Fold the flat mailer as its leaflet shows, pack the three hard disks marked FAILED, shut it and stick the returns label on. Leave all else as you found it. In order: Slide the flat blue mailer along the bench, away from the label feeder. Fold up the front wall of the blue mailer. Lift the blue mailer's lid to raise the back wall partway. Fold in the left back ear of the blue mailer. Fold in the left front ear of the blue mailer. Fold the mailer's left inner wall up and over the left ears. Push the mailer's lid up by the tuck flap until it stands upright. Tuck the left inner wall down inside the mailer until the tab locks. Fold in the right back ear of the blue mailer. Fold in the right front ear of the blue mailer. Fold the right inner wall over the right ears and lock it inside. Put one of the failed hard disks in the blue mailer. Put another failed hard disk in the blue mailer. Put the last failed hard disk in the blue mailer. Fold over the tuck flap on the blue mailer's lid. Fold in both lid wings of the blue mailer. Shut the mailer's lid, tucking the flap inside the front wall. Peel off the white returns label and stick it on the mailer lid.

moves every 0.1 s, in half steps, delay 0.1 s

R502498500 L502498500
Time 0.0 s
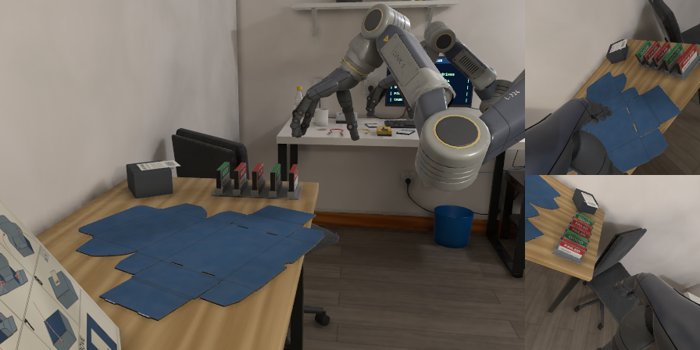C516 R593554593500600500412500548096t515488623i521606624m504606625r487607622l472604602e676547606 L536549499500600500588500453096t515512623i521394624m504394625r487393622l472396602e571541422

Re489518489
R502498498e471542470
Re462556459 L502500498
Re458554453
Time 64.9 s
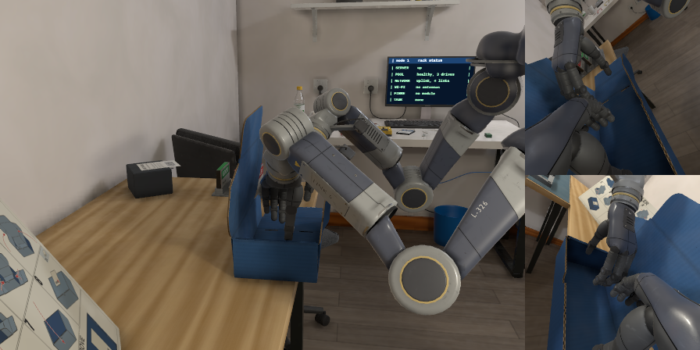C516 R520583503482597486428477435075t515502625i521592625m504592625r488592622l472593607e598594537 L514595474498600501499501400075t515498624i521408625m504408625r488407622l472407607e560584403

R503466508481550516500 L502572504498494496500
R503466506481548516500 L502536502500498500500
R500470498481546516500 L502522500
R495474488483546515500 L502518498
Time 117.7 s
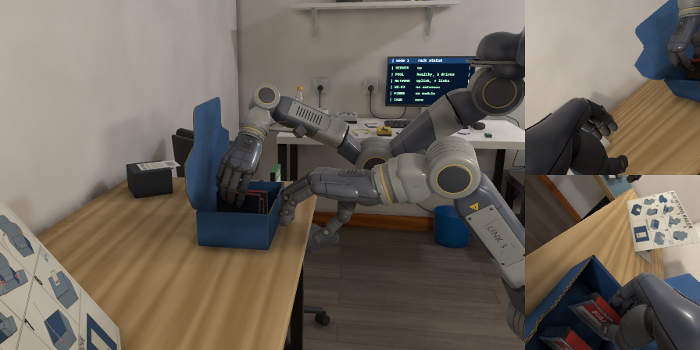C516 R488589510474597505481500402010t515532624i521557626m504557625r487555622l473552610e570572534 L518572429450585518579553471038t515480625i521427625m504427625r488426622l473424609e609605410

R502526500
R502512500
R502502500
hold
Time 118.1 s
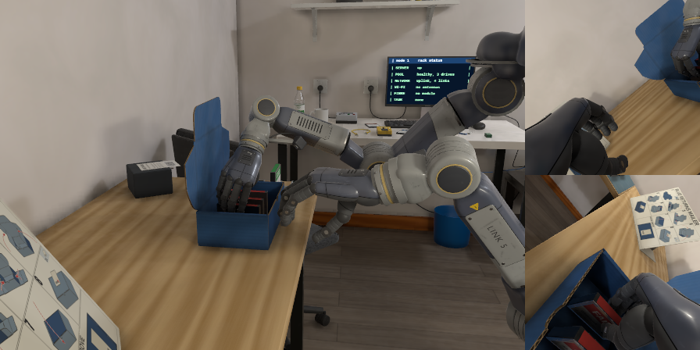C516 R488595510474597505481500402009t515532624i521557626m504557625r487555622l473552610e572575533 L518572429450585518579553471038t515480625i521427625m504427625r488426622l473424609e609605410

hold
Rt499512497i499492497m500498499r500498499 L464480521502500498500
Rt501500500i500499500m500499500r500499500 L428460546504502496500
Rt500499500i500502500m500502500r500502500l500502500 L426450571504502496500
Rt500498500i500503500m500503500r500503500l500503500 L442446591504502498500
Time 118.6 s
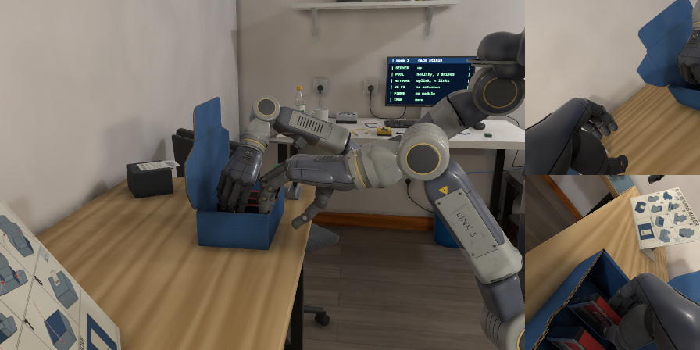C516 R488595510474597505481500402012t515531624i521558627m503557625r487556622l473552610e572575533 L508567436452585520580552471038t515480625i521427625m504427625r488426622l473424609e595603403

R504486502t499497500i500504500m500504500r500504500l500505500 L457440606504502498500
R504468502t499493500i500511499m500508500r500511500l499510500 L465436611504500498500
R502440500t500489500i500515499m500513500r501511499l500520500 L471434611504498500500e397432539
R504420502498502498500t500493500i500511499r501509499 L475434609506498499500
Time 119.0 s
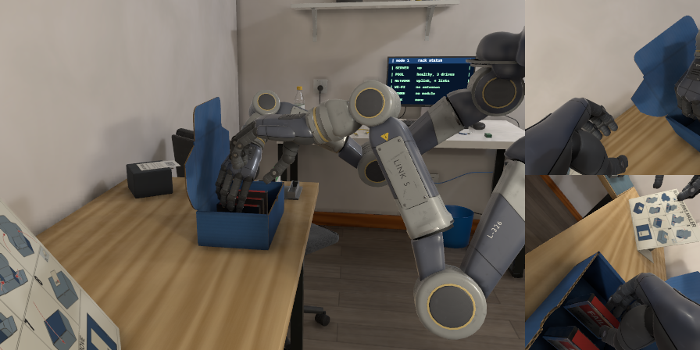C516 R488590510474596505481500402024t515526624i521565626m503564625r487564622l472560610e571574534 L498554459455586523582550472038t515480625i521427625m504427625r488426622l473424609e568591404

R520412518486518495500r500508500l500511500 L475436607506498499500
R536416541471536490500l500505499 L473438607504498500500
R546430566465546487500m501501500 L471440605504496500500
R547440582465548485500 L469444601504494500500
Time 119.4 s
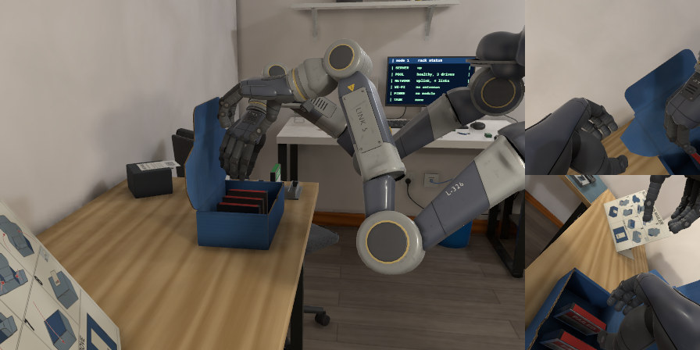C516 R493572516479598495464488408038t515520624i521574625m503573625r487573622l472575609e569570536 L492540483455586524583550475038t515480625i521427625m504427625r488426622l473424609e551575418

R544450593465548485500 L464450595502494502500
R541458599466548483500 L460456590502494502500
R533464604466548481500 L453468580504494502500
R525466606466548481500 L450476573504494502500e494440549
